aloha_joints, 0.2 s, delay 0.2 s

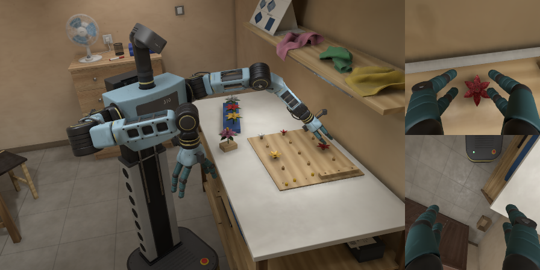R joints 111 34 -95 86 -73 97 143, 504 -139 327, 0 0 -100, 0 100 0, 112, tips 19 -66 131, 19 66 131, -19 66 131, -19 -66 131. L joints 108 37 140 72 -65 -20 -3, 419 743 78, 40 50 -77, 78 -62 0, 53, tips 19 35 131, 19 -35 131, -19 -35 131, -19 35 131. Torso joints 727. Base. Camera 1199 -626 956, -69 53 -48, 64 76 -8
[1.880, 0.642, 2.439, 1.263, -1.142, -0.352, -0.046, 0.48, 0.019, 0.035, 0.131, 0.019, -0.035, 0.131, -0.019, -0.035, 0.131, -0.019, 0.035, 0.131, 1.942, 0.585, -1.667, 1.506, -1.270, 1.701, 2.496, 1.00, 0.019, -0.066, 0.131, 0.019, 0.066, 0.131, -0.019, 0.066, 0.131, -0.019, -0.066, 0.131, 0.727, 0.000, 0.000, 0.000]

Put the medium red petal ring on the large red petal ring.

[1.833, 0.627, 2.444, 1.213, -1.182, -0.365, 0.028, 0.48, 0.019, 0.035, 0.131, 0.019, -0.035, 0.131, -0.019, -0.035, 0.131, -0.019, 0.035, 0.131, 1.941, 0.585, -1.667, 1.506, -1.270, 1.700, 2.496, 1.00, 0.019, -0.066, 0.131, 0.019, 0.066, 0.131, -0.019, 0.066, 0.131, -0.019, -0.066, 0.131, 0.727, 0.000, 0.000, 0.000]
